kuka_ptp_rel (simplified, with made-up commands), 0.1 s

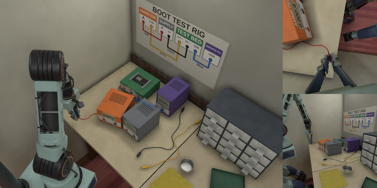R joints -5 20 25 131 -20 29 -45, 355 165 827, 5 0 -100, -100 -2 -5, 11. Torso joints 284. Base. Camera -216 -428 1902, 60 24 -76, 38 -92 1

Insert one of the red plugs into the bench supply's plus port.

PTP_REL {A1 0.23, A2 -0.48, A3 -1.03, A4 0.61, A5 0.83, A6 -0.13, A7 2.39}
GRIP(0.3)
